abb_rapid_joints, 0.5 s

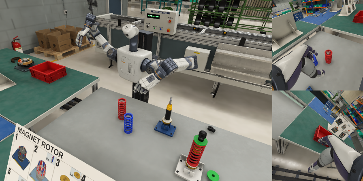R joints 39 113 21 120 -59 97 -144, 286 -349 319, 0 0 -100, 100 0 0, 96, tips 15 -12 123, 21 106 124, 4 106 125, -13 107 122, -28 104 102. L joints -8 115 21 86 146 -72 -8, 483 394 252, -15 -40 -90, -94 35 0, 41, tips 16 -8 124, 15 -86 125, 6 -43 74, -10 -40 66, -22 -39 60. Torso joints 457. Base. Camera 1175 848 783, -68 -48 -55, -60 80 4
T_ROB_R: MoveAbsJ [39.1,112.7,20.7,120.3,-58.9,96.7,-144.1], vmax, fine, tool0;
T_ROB_R: g_MoveTo 96.0;
T_ROB_R: Set_thumb [14.9,-12.0,123.1];
T_ROB_R: Set_index [21.1,105.6,124.2];
T_ROB_R: Set_middle [3.9,106.3,125.3];
T_ROB_R: Set_ring [-12.6,106.7,121.6];
T_ROB_R: Set_little [-28.1,104.4,102.2];
T_ROB_L: MoveAbsJ [-8.0,115.0,21.0,85.8,145.6,-71.7,-8.4], vmax, fine, tool0;
T_ROB_L: g_MoveTo 41.3;
T_ROB_L: Set_thumb [15.5,-8.2,124.2];
T_ROB_L: Set_index [15.3,-86.0,125.1];
T_ROB_L: Set_middle [6.5,-43.1,74.0];
T_ROB_L: Set_ring [-10.2,-39.9,66.4];
T_ROB_L: Set_little [-21.5,-38.7,59.5];
Set_torso [456.7];
Set_base [0.0,0.0,0.0];

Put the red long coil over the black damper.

T_ROB_R: MoveAbsJ [39.2,112.6,20.7,120.3,-58.9,96.8,-144.0], vmax, fine, tool0;
T_ROB_L: MoveAbsJ [-21.0,120.2,27.3,97.2,144.5,-52.7,-1.0], vmax, fine, tool0;
T_ROB_L: g_MoveTo 41.2;
T_ROB_L: Set_thumb [15.5,-8.3,124.3];
T_ROB_L: Set_index [15.4,-86.1,125.1];
T_ROB_L: Set_middle [6.5,-43.2,74.1];
T_ROB_L: Set_ring [-10.2,-39.8,66.4];
T_ROB_L: Set_little [-21.3,-38.7,59.5];
